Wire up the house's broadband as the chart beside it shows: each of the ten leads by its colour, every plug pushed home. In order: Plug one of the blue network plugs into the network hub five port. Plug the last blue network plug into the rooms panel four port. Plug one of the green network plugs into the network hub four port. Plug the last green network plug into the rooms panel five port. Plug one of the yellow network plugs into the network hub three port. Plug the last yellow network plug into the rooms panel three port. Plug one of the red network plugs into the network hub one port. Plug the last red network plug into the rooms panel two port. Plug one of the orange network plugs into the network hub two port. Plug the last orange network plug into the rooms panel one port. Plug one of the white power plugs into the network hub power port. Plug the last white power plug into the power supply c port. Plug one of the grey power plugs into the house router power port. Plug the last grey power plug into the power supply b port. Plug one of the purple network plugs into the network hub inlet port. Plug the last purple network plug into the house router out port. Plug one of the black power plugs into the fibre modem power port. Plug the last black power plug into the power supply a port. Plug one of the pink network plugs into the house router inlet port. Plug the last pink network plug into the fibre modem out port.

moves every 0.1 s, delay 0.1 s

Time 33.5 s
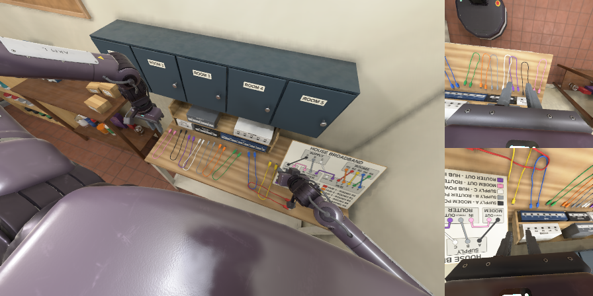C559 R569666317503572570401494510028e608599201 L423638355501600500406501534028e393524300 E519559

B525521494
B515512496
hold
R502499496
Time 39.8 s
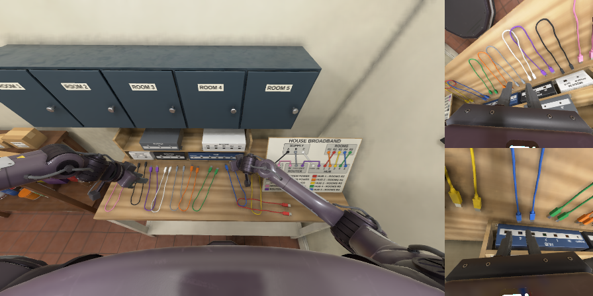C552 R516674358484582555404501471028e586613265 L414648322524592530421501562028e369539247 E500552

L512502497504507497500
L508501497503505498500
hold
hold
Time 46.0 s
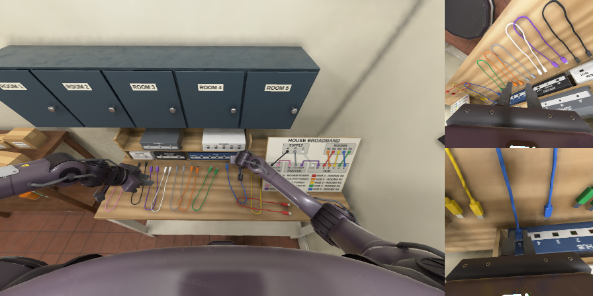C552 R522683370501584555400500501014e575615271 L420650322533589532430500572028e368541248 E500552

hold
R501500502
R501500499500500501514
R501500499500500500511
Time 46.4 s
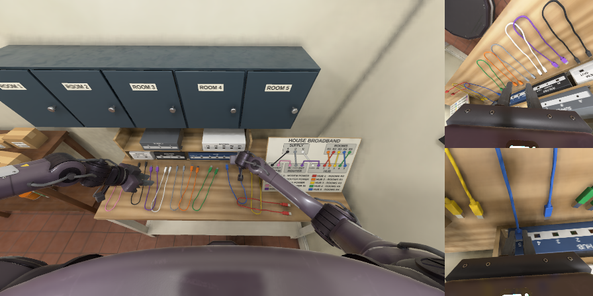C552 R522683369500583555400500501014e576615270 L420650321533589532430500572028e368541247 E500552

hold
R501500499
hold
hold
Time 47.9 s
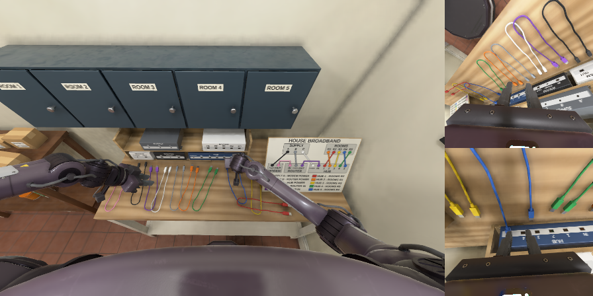C552 R512675360498583556400500497028e578616266 L420650321533589532430500572028e368541246 E500552

R486499492
hold
R499500498
R501500499
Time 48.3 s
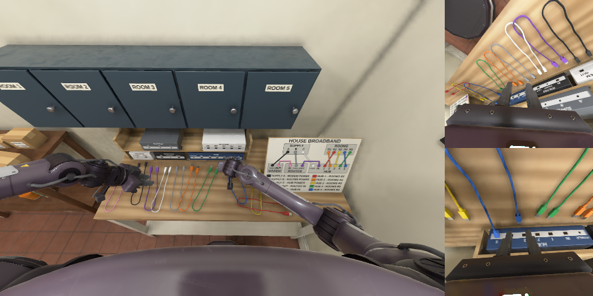C552 R505675356496582557400500493028e577616268 L420650321533589532430500572028e368541246 E500552

hold
R501501500
R500511505501499500500
R500522511501498500500
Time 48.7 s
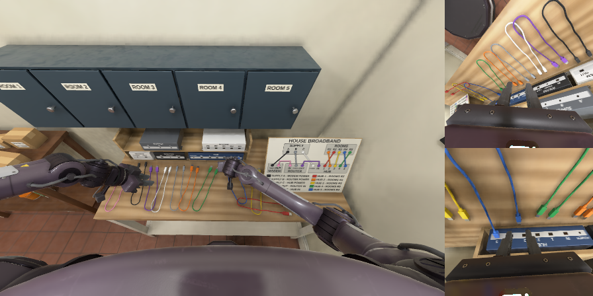C552 R505675356496582557400500493028e576616268 L420650321533589532430500572028e368541246 E500552

R501526511
R500523508
R500519505
R500515502501499501500
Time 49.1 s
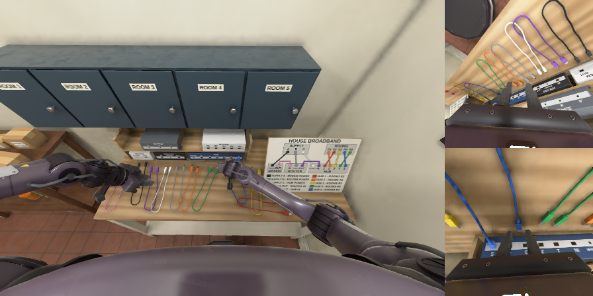C552 R505686361496582557400500492028e572616270 L420650321533589532430500572028e368541246 E500552

R501511499
R501506499500500500500
R501502499
hold
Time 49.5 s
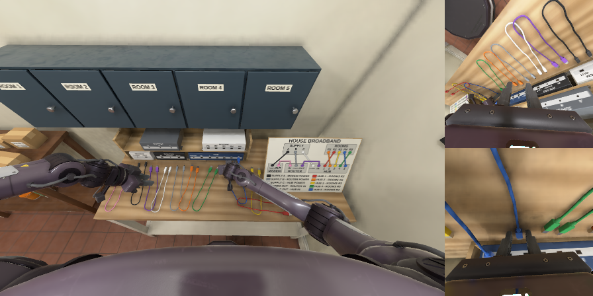C552 R505691362495582557400500491028e570616271 L420650321533589532430500572028e368541246 E500552

R501499499500500500472
hold
hold
hold
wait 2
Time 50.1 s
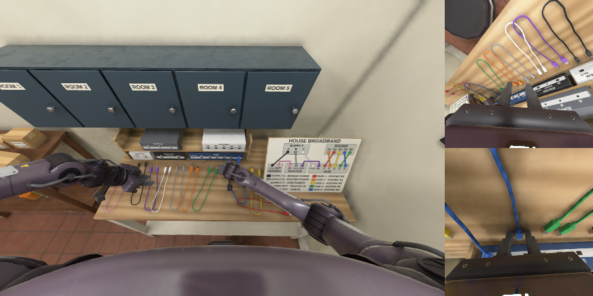C552 R505691361495582557400500491020e570616271 L420650321533589532430500572028e368541246 E500552

hold
hold
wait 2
R501486497
R502473495
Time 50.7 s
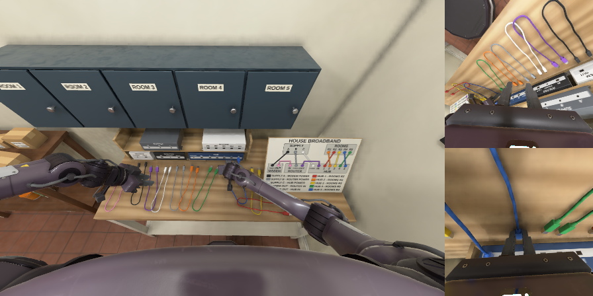C552 R505689361495582557400500491014e571616270 L420650321533589532430500572028e368541246 E500552

R503468489500501500500e514498496
R505469483499502500500
R506467482499503500500
R508466483499504500500
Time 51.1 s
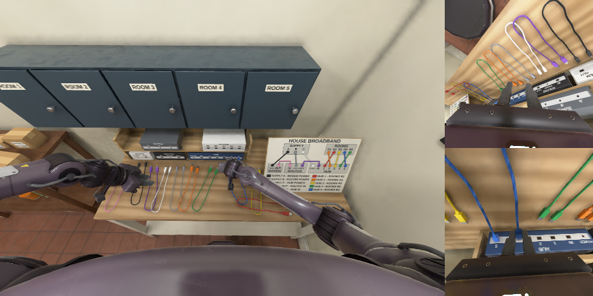C552 R506677356496582557400500493014e576616268 L420650321533589532430500572028e368541246 E500552

R509466492499505500500
R509467502498505500500
R507474512
R505483517499502499500
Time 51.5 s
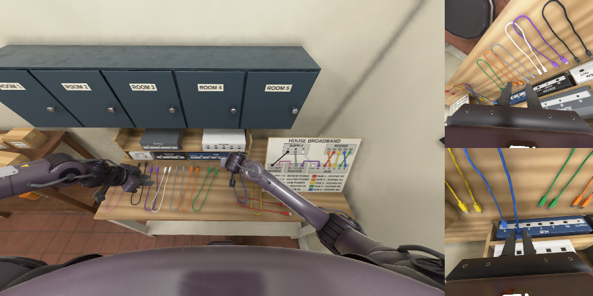C552 R509663355499583555400499499014e578617264 L420650321533589532430500572028e368541246 E500552

R503491517
R501496514500501500500
R501499509
R502499505
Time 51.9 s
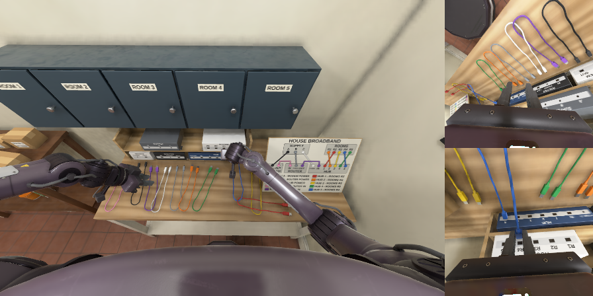C552 R510660362501584555400500501014e573617266 L420650321533589532430500572028e368541246 E500552

R502499502
hold
hold
hold
R501499502501500500500
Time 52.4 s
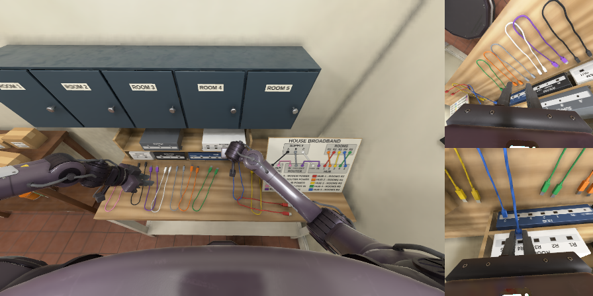C552 R511660363501584555400500501014e573617267 L420650321533589532430500572028e368541246 E500552

R501498505
R501498507
R500498507
R500498507
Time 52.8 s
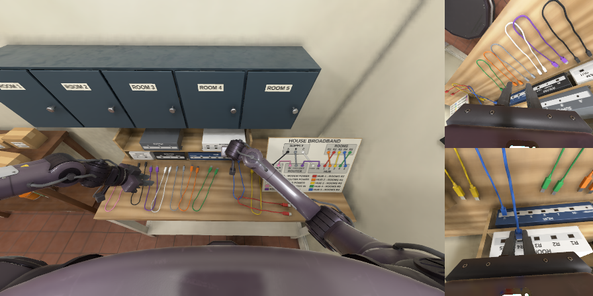C552 R511659365501583555400500501014e572617269 L420650321533589532430500572028e368541246 E500552

R501499507
R501499509
R501500509
R502500510
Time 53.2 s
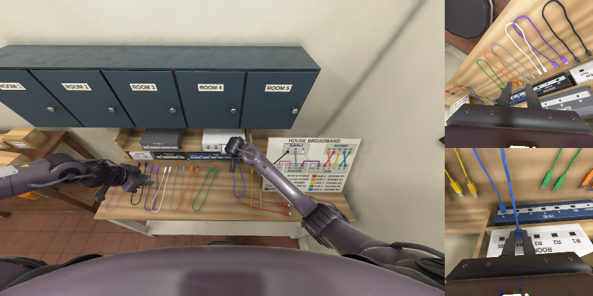C552 R510659369501584555400501501014e569616272 L420650321533589532430500572028e368541247 E500552

R502500510
hold
R502499508502501501500
R502500507
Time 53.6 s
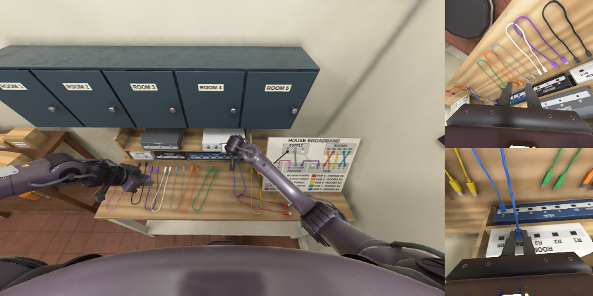C552 R510659370501584554400501501014e569616273 L420650322533589532430500572028e368541248 E500552

R502499505
hold
hold
hold
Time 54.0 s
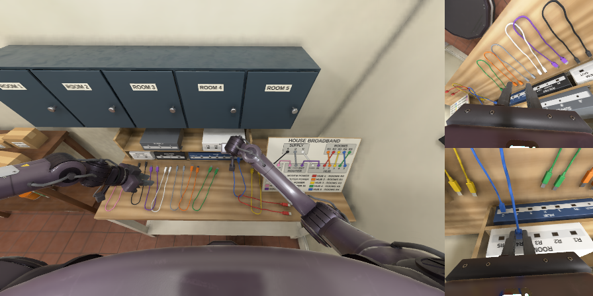C552 R510659370501584555400500501014e569616272 L420650321533589532430500572028e368541247 E500552

R501500502501500501500
R501500499500500500514
R500500498500500500511
hold
hold
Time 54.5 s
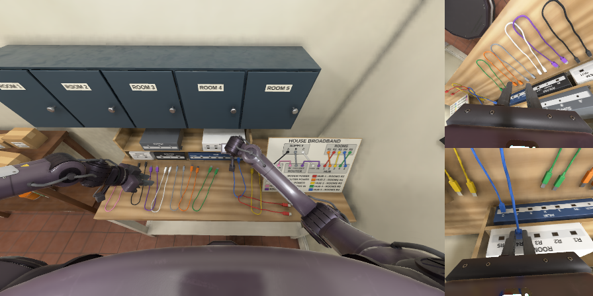C552 R510659369501584555400500501016e569616271 L420650321533589532430500572028e368541246 E500552

R501498498
hold
hold
hold
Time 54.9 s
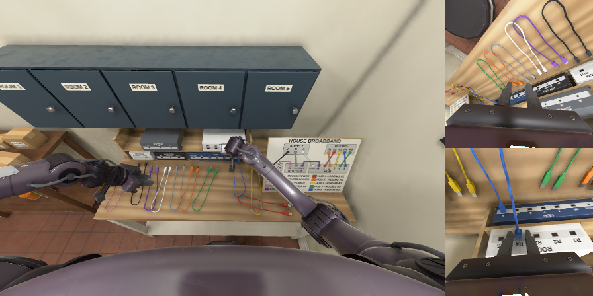C552 R510659368501584555400500501025e570616270 L420650321533589532430500572028e368541246 E500552

hold
hold
R497488491
R493479482501501500503
R486484478503504500500
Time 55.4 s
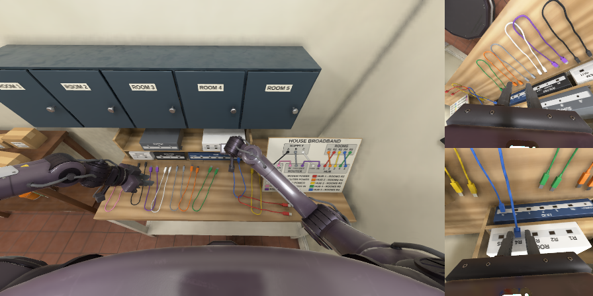C552 R509656366501583555400500501025e570617269 L420650321533589532430500572028e368541246 E500552

R479495478504506499500
R474508479506510499500
R471520480507512499500
R474530482508514498500
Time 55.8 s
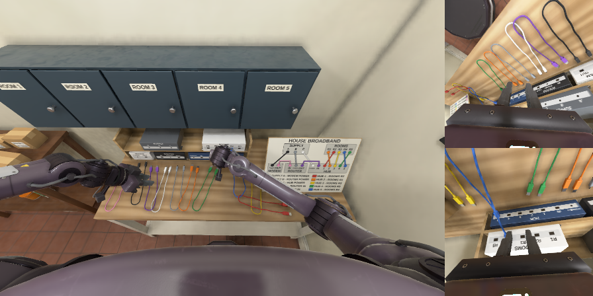C552 R499656357509579561401501513028e571614274 L420650321533589532430500572028e368541246 E500552

R477533484509515498500
R483531486509514498500
R487527489508511498500
R492520492505508499500
